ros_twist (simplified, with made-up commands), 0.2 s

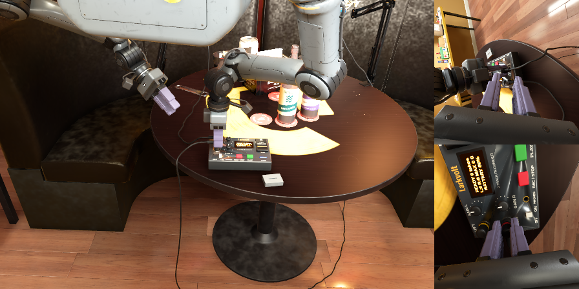R 302 -38 832, 0 0 -100, -97 -23 0, 17. L 295 109 936, -24 -73 -64, 23 59 -77, 24. Camera -668 -276 1510, 80 20 -57, 25 -97 1

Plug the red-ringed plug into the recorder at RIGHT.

right_twist: {linear: {x: -0.004, y: -0.004, z: -0.023}, angular: {x: 0.00, y: 0.00, z: 0.00}}
right_gripper: {position: 0.000}
left_twist: {linear: {x: 0.000, y: 0.000, z: 0.000}, angular: {x: 0.00, y: 0.00, z: 0.00}}
left_gripper: {position: 0.024}
